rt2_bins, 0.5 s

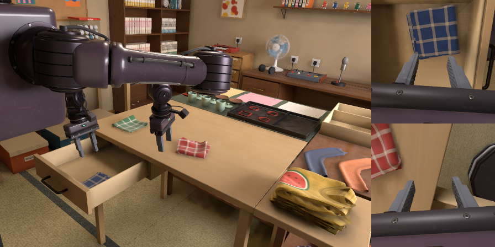R 480 -138 870, 18 0 -98, -95 -28 -18, 59. L 313 97 814, 7 -21 -98, -99 10 -9, 46. Base. Camera -202 -709 1332, 75 53 -39, 60 -80 6

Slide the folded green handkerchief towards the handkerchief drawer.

0 145 127 125 120 126 174 117 160 148 147 133 119 88 149 128 128 128
